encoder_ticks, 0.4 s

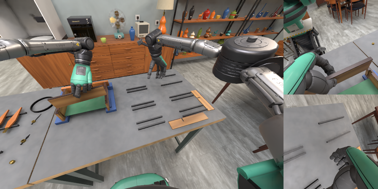R joints 101 23 -102 55 -95 92 -95, 612 -185 159, -31 25 -92, 51 -77 -38, 81, tips 15 -1 124, 21 95 125, 4 95 125, -12 96 122, -28 95 107. L joints 110 19 -121 57 -55 115 45, 496 217 183, 0 34 -94, 99 10 4, 4, tips 15 -37 124, 22 -56 125, 9 -56 125, -10 -44 56, -20 -37 57. Torso joints 288. Base. Head -10 40. Camera 119 -15 506, 70 -14 -70, -18 -98 1
3203,2308,890,2679,970,3089,968,81,15,-1,124,21,95,125,4,95,125,-12,96,122,-28,95,107,3294,2263,669,2699,1420,3361,2559,4,15,-37,124,22,-56,125,9,-56,125,-10,-44,56,-20,-37,57,288,0,0,2048,1932,2504

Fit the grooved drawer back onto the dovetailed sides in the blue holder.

3200,2308,889,2679,970,3088,968,81,15,-1,124,21,95,125,4,96,125,-13,96,122,-28,96,107,3269,2244,621,2655,1445,3354,2539,0,21,-68,109,20,-40,118,5,-40,116,-10,-44,55,-19,-38,57,290,0,0,2048,1932,2504
